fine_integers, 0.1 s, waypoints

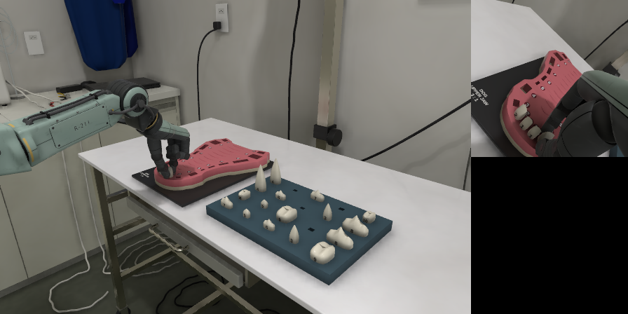R 444 175 823, 4 4 -100, 88 47 6, 1, tips 19 41 149, 22 69 151, 8 54 77, -14 51 69. Camera 138 -660 1209, 48 79 -38, 85 -53 -3
44423,17534,82321,16022,26800,858,144,1926,4078,14886,2180,6881,15060,803,5384,7747,-1414,5057,6906

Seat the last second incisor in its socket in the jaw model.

44446,17554,82270,16002,26807,795,0,1914,4138,14788,2148,6975,15067,801,5379,7728,-1417,5059,6897
